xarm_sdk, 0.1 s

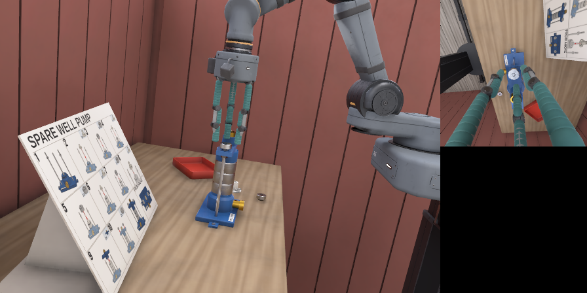R 550 119 228, -1 0 -100, 80 60 -1, 46. Base. Camera 461 1018 410, 11 -97 -23, -98 -14 13
arm.set_servo_cartesian([550.5, 119.0, 228.1, -179.5, -0.1, 126.6])
arm.set_gripper_position(307)
base.move(0.0, 0.0, 0.0)

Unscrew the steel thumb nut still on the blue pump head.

arm.set_servo_cartesian([549.6, 118.4, 216.1, -179.8, -0.1, 126.6])
